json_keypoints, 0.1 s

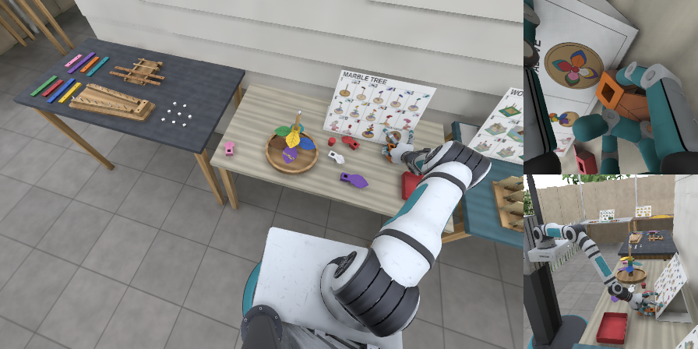R 792 -298 745, 78 8 -61, -56 53 -64, 85, tips 0 -106 138, 23 -8 148, -12 -17 93, -16 18 147, -97 -32 140. Camera 7 199 1649, 47 11 -88, 23 -97 0
{"arm": {"points": [698.0, -308.1, 819.1, 821.4, -325.5, 779.0, 762.9, -270.2, 712.0], "thumb": [0.0, -106.4, 138.1], "index": [23.0, -7.8, 147.7], "middle": [-12.0, -16.8, 92.8], "ring": [-15.6, 18.3, 147.5], "little": [-97.5, -31.5, 140.2]}}

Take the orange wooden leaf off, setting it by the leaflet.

{"arm": {"points": [698.4, -306.7, 819.8, 817.7, -320.2, 775.0, 767.5, -272.6, 717.3], "thumb": [0.0, -106.2, 137.8], "index": [9.1, 0.6, 140.6], "middle": [-11.9, -16.8, 92.8], "ring": [-3.2, 7.1, 139.7], "little": [-97.4, -31.5, 140.3]}}
